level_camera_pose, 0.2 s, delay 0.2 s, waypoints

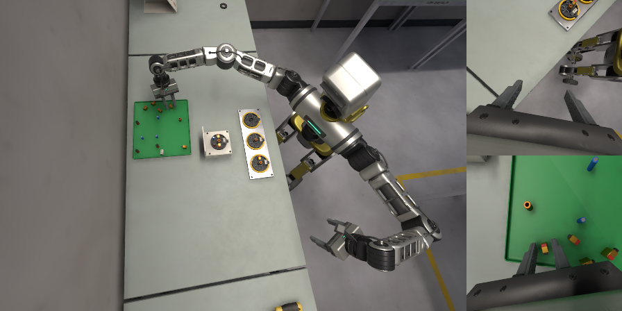R -211 925 592, 14 95 -28, -90 0 -43, 29. L 404 776 12, -27 91 32, 77 0 64, 84. Base. Camera 953, 10 93 34, 99 -10 0
R447731398514595472410500457029 L601694253473591532577500564084 B500500500

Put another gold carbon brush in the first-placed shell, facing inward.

R447731398514595472410500457000 L601694253474591533578500563084
